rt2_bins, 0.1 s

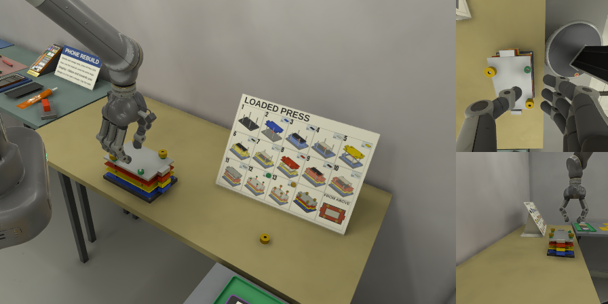R 364 248 176, -2 4 -100, -88 -47 0, 38, tips 0 -32 176, 30 29 178, 0 29 178, -30 30 178. Base. Camera 230 -631 794, 37 72 -58, 91 -41 7

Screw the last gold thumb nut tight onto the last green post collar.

0 128 128 130 128 128 130 191 128 128 128 128 128 128 128 128 128 128 128 128 128 128 128
